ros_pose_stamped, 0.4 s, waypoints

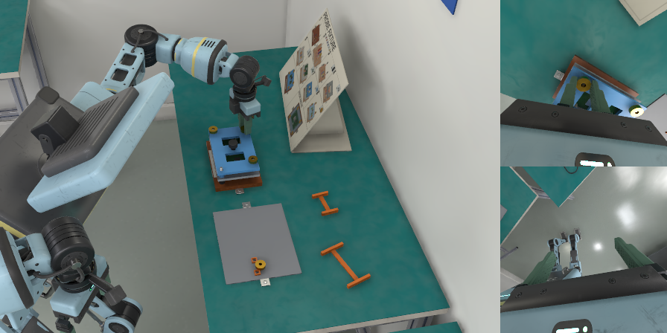R 328 -281 347, 0 0 -100, 0 -100 0, 110. L 347 595 88, 0 0 -100, 71 -70 0, 25. Base. Camera 785 -789 1337, -21 68 -70, 96 29 0
right_pose: {position: {x: 0.3285, y: -0.2810, z: 0.3467}, orientation: {x: -1.000, y: 0.000, z: 0.000, w: 0.000}}
right_gripper: {position: 0.1100}
left_pose: {position: {x: 0.3470, y: 0.5951, z: 0.0875}, orientation: {x: -0.922, y: -0.386, z: -0.001, w: 0.001}}
left_gripper: {position: 0.0250}
base: {forward: 0.0000, left: 0.0000, turn_left: 0.000}

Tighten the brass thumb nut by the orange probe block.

right_pose: {position: {x: 0.3283, y: -0.2808, z: 0.3470}, orientation: {x: -1.000, y: 0.000, z: 0.000, w: 0.000}}
left_pose: {position: {x: 0.3462, y: 0.5947, z: 0.0875}, orientation: {x: -1.000, y: 0.028, z: -0.001, w: 0.000}}
left_gripper: {position: 0.0000}
base: {forward: 0.0000, left: 0.0001, turn_left: 0.000}
